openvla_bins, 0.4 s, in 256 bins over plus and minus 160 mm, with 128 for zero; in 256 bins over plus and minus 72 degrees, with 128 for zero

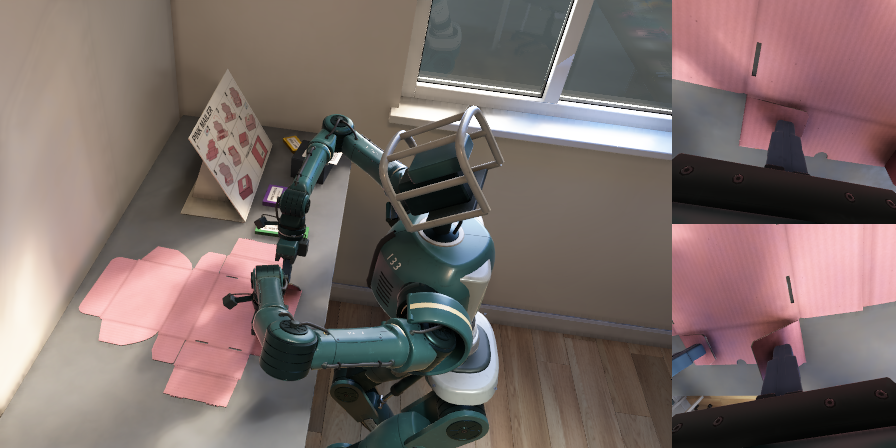R -127 137 1591, -13 90 42, 14 -40 91, 0. L -162 264 1479, -8 70 71, 17 -69 70, 0. Base. Camera 2031, 9 -77 -64

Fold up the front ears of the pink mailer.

125 143 122 142 130 127 0 129 117 118 128 128 128 0 128 128 128
